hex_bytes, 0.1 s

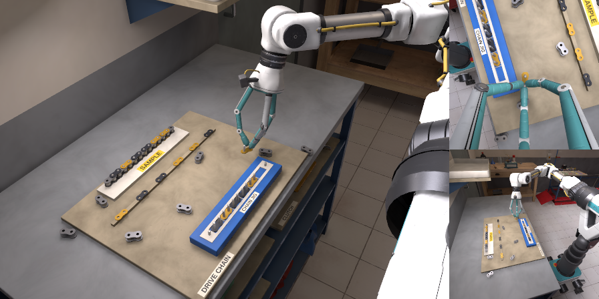R 50 616 741, -22 95 -22, -20 18 96, 3, tips 0 -7 199, 8 5 200, -6 3 199. Base. Camera 694, -2 65 76, 100 3 0

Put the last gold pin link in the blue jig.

7EA76281B84C80D744FFF800800800800800800800800800800800800
